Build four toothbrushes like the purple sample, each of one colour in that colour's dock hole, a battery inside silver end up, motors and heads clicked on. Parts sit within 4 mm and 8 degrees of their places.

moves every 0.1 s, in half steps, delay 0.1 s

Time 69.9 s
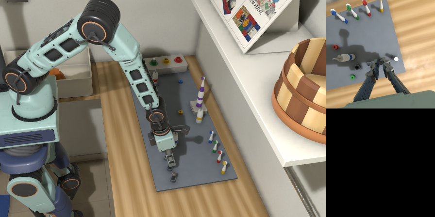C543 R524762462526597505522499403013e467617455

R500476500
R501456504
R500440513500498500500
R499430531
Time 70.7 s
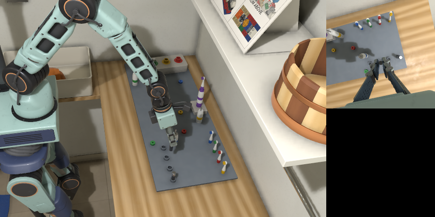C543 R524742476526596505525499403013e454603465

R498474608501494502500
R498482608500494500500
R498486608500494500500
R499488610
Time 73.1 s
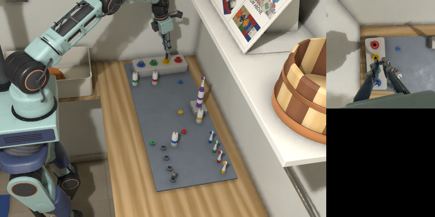C543 R523741616523597511546500411013e461645539

R502526522
R503516508
R501506502
R500502500
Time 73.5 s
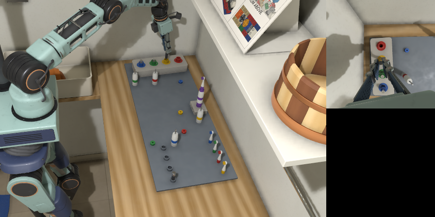C543 R523747622523597512546500411013e460655544

hold
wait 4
R499502498
R499506498499500498500
R500508500
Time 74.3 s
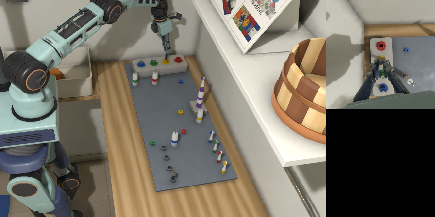C543 R523747622523597512546500411013e460655544

R500510500
R500510500
R500512500
R500512500
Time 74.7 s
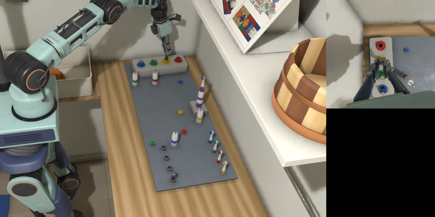C543 R523750622524596512546499411013e460656544

R500512500
R500512500
R500512500
R500510500
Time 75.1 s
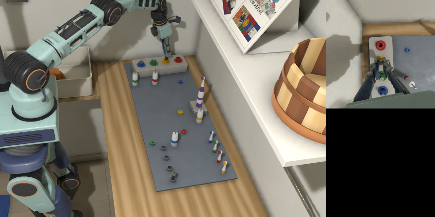C543 R523752622524596512546499411013e460657544

R500510500
R500510500
R500510500
R500510500
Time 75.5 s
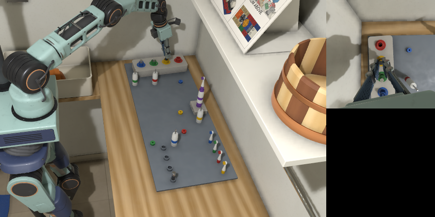C543 R523755622524596512546499411013e460659545

R500512500
R500512500
R500510500
R500506500
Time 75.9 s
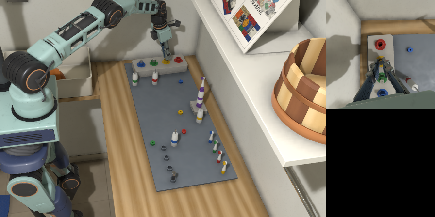C543 R523757622524596512546499411013e460660545

hold
hold
R500502500498500501513
hold
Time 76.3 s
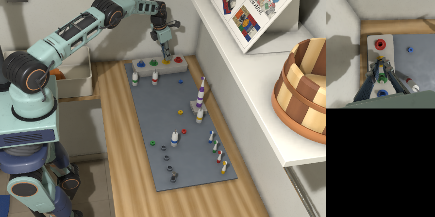C543 R523758622524597511546499411016e460661545

hold
hold
R500494500
R500484500
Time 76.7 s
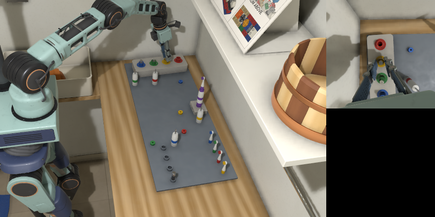C543 R523758622524597511546499411026e460661545

R500472497
R501460489
R502458470
R503462445502502499500
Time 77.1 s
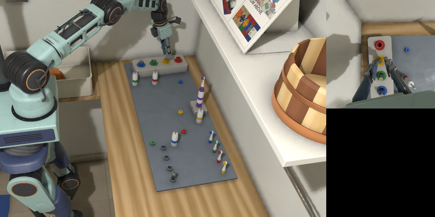C543 R523750619524597511546499411026e460653543

R503470419502504499500
R503476402
R505484395499504498500e505420438
R505490392499504498500e501430439
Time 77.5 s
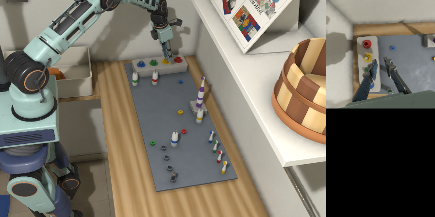C543 R524745599526596512544499410026e461633530

R502492392499504498500e497438444
R503494389499506498500e494444444
R502496392500506500500e492452448
R504498391500504500500e494456449
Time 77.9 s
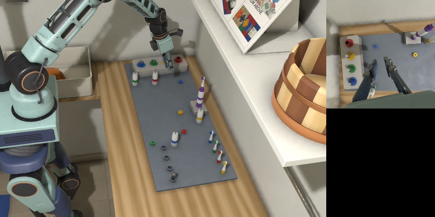C543 R524743578528595511541499409026e460622521

R504498391500504497500e494460449
R504500391500506497500
R504500391499506498500
R505500392499506498500
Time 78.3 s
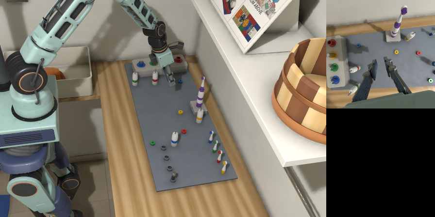C543 R524743551530595511537499407026e458612507

R505502392500506497500
R504502391500506497500
R502502392500506497500
R504504391500506497500
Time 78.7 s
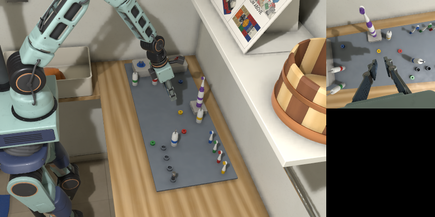C543 R525743531533594511534499406026e457608499

R504504391500506497500
R505504392500506497500
R504506394
R505506392500504497500
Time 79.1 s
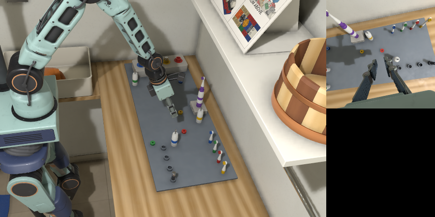C543 R525744507535593510530499405026e457605486

R505506392500506497500
R502508392500506497500
R504510391500506497500
R505512392
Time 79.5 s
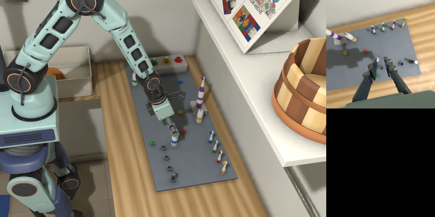C543 R526746483538592509526499404026e457605470

R504516394502504499500
R505518395
R504522404500504497500
R503528419
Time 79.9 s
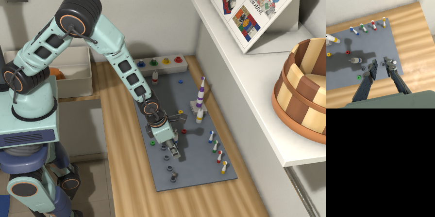C543 R527750457539592509523499403026e456610446

R503530445
R501528469
R499522486
R500510497
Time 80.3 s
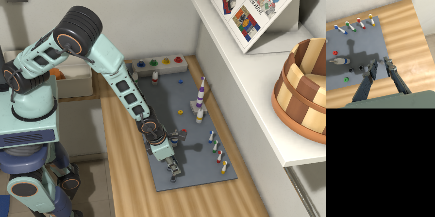C543 R527756449539591509523499403026e458615439

hold
R500500500500502500500
hold
hold
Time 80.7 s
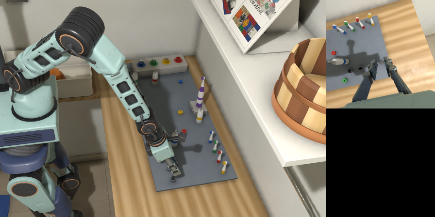C543 R527756449540591508522499403026e458615439

R500508500
R500516500
R500524500
R500526500502502499500
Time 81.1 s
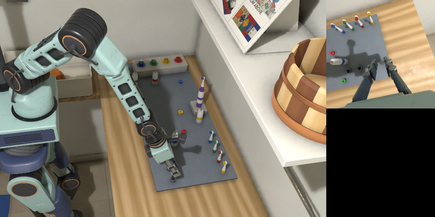C543 R527759449540591508522499403026e459616440

R500520500
R500508500500500500500
R498502501
hold
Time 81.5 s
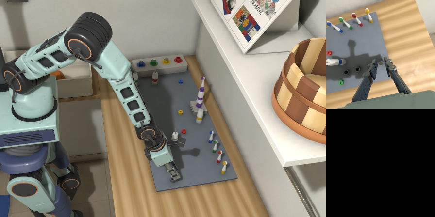C543 R527762449540591509522500402026e462619440

hold
R500500500500500500483
hold
hold
hold
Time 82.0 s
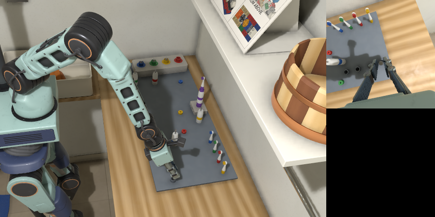C543 R527762449540591509522500402016e463619440

hold
hold
R500500500500500500496
R500500500500500500504
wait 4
R500490500
R500478500
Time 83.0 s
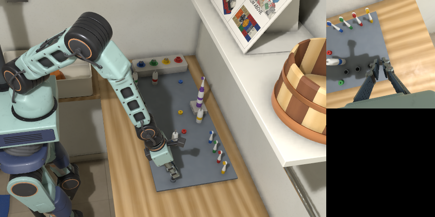C543 R527762449540591509522500402013e462618440

R501460504
R501444512500498500500
R502434529500496500500
R502434549500496500500
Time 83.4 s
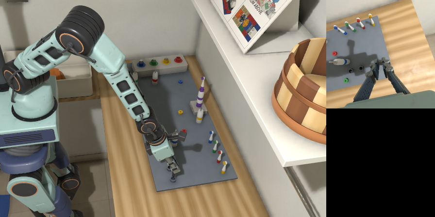C543 R527754450540591509522500402013e457614440

R503442573500494500500
R505452592500492500500
R505464602501492502500
R507474604503492500500
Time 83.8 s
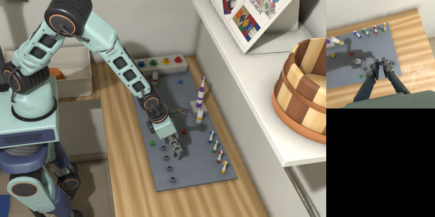C543 R528740468540591510527499404013e451604452

R505480605502492499500e507490555
R505484605500492500500
R505488608500490500500
R506490606500490500500
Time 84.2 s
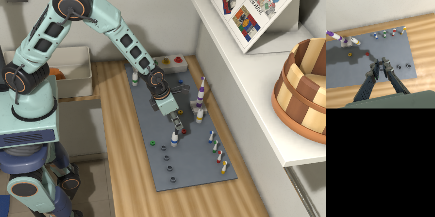C543 R530736491539591513533500406013e453603465

R506492606502490499500
R506494606502490499500
R505496608500490500500
R505496608500488500500
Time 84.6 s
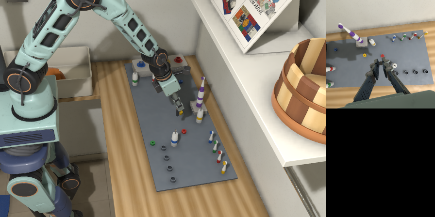C543 R531734514538591516540500408013e456604478

R505498608502488499500
R505498605502490499500
R506500606500490500500
R506500606500488500500
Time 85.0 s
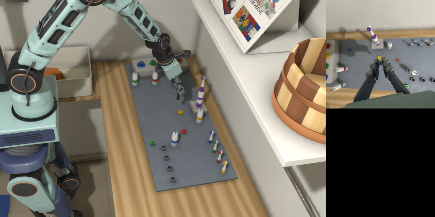C543 R533734538536591519547500412013e460608489

R504502606502488499500
R504502606502490499500e521532544
R505502608502490499500
R506504606500490500500
